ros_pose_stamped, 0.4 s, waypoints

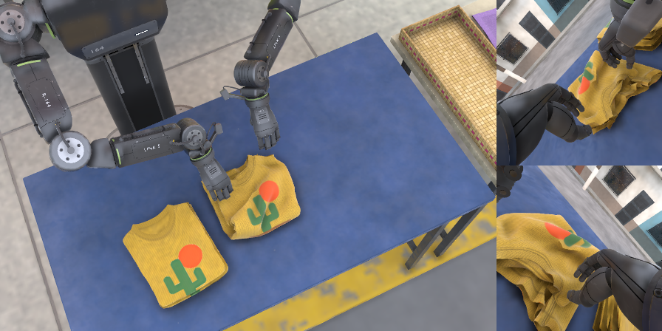R 468 97 833, -1 0 -100, 98 20 -1, 24, tips 13 21 105, 18 57 105, 4 57 105, -10 58 102, -23 60 92. L 407 243 882, 0 0 -100, -99 12 0, 25, tips 12 -21 104, 17 -58 105, 3 -58 105, -11 -59 102, -23 -60 92. Base. Camera 1100 -58 2268, -41 15 -90, 42 90 -4
right_pose: {position: {x: 0.4682, y: 0.0967, z: 0.8331}, orientation: {x: -0.634, y: -0.773, z: 0.001, w: 0.003}}
right_gripper: {position: 0.0236}
right_thumb: {thumb_x: 0.0125, thumb_y: 0.0212, thumb_z: 0.1046}
right_index: {index_x: 0.0177, index_y: 0.0574, index_z: 0.1049}
right_middle: {middle_x: 0.0036, middle_y: 0.0575, middle_z: 0.1050}
right_ring: {ring_x: -0.0103, ring_y: 0.0581, ring_z: 0.1019}
right_little: {little_x: -0.0233, little_y: 0.0598, little_z: 0.0917}
left_pose: {position: {x: 0.4068, y: 0.2432, z: 0.8822}, orientation: {x: 0.663, y: -0.749, z: 0.000, w: 0.001}}
left_gripper: {position: 0.0248}
left_thumb: {thumb_x: 0.0125, thumb_y: -0.0207, thumb_z: 0.1044}
left_index: {index_x: 0.0174, index_y: -0.0581, index_z: 0.1052}
left_middle: {middle_x: 0.0034, middle_y: -0.0581, middle_z: 0.1052}
left_ring: {ring_x: -0.0107, ring_y: -0.0585, ring_z: 0.1021}
left_little: {little_x: -0.0230, little_y: -0.0604, little_z: 0.0919}
base: {forward: 0.0000, left: 0.0000, turn_left: 0.000}

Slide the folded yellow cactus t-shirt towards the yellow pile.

right_pose: {position: {x: 0.4738, y: 0.0962, z: 0.7990}, orientation: {x: -0.634, y: -0.773, z: 0.001, w: 0.003}}
right_gripper: {position: 0.0237}
right_thumb: {thumb_x: 0.0130, thumb_y: 0.0208, thumb_z: 0.1038}
right_middle: {middle_x: 0.0036, middle_y: 0.0574, middle_z: 0.1051}
right_ring: {ring_x: -0.0104, ring_y: 0.0585, ring_z: 0.1019}
right_little: {little_x: -0.0232, little_y: 0.0596, little_z: 0.0917}
left_pose: {position: {x: 0.4068, y: 0.2432, z: 0.8821}, orientation: {x: 0.663, y: -0.749, z: 0.000, w: 0.001}}
left_gripper: {position: 0.0251}
left_thumb: {thumb_x: 0.0125, thumb_y: -0.0209, thumb_z: 0.1044}
left_index: {index_x: 0.0171, index_y: -0.0590, index_z: 0.1052}
left_middle: {middle_x: 0.0034, middle_y: -0.0580, middle_z: 0.1052}
left_ring: {ring_x: -0.0099, ring_y: -0.0595, ring_z: 0.1023}
left_little: {little_x: -0.0238, little_y: -0.0605, little_z: 0.0921}
base: {forward: 0.0000, left: 0.0002, turn_left: 0.000}
